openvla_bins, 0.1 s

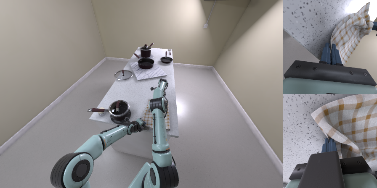R 179 70 949, -1 74 68, -20 66 -72, 2. L 19 240 762, 46 15 87, 57 -80 -17, 7. Camera 1623, 0 -72 -69

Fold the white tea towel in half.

129 125 130 131 128 128 5 128 128 128 128 128 128 15
